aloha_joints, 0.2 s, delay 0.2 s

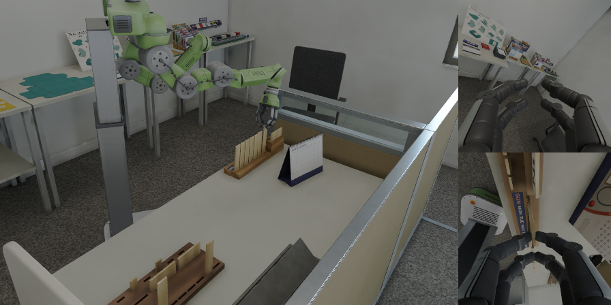R joints -9 41 45 5 42 -145 122, 585 -181 187, -30 -30 -90, 54 -84 9, 0, tips 18 -9 146, 18 7 146, -18 5 145, -18 -5 145. L joints 7 -27 73 88 72 105 -42, 422 482 451, 11 98 -15, 82 0 58, 20, tips 19 18 147, 18 -18 147, -18 -18 147, -18 18 147. Torso joints 712. Base. Camera -148 -1664 939, 31 82 -48, 94 -33 4
[0.121, -0.476, 1.269, 1.537, 1.264, 1.825, -0.730, 0.16, 0.019, 0.018, 0.147, 0.018, -0.018, 0.147, -0.018, -0.018, 0.147, -0.018, 0.018, 0.147, -0.156, 0.717, 0.793, 0.079, 0.735, -2.524, 2.127, 0.00, 0.018, -0.009, 0.146, 0.018, 0.007, 0.146, -0.018, 0.005, 0.145, -0.018, -0.005, 0.145, 0.712, 0.000, 0.000, 0.000]

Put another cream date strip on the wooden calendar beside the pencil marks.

[0.120, -0.475, 1.268, 1.536, 1.264, 1.826, -0.730, 0.16, 0.019, 0.018, 0.147, 0.018, -0.018, 0.146, -0.018, -0.018, 0.147, -0.018, 0.019, 0.147, -0.156, 0.716, 0.769, 0.096, 0.720, -2.505, 2.114, 0.00, 0.018, 0.008, 0.136, 0.019, -0.017, 0.133, -0.018, -0.017, 0.132, -0.018, 0.017, 0.132, 0.712, 0.000, 0.000, 0.000]
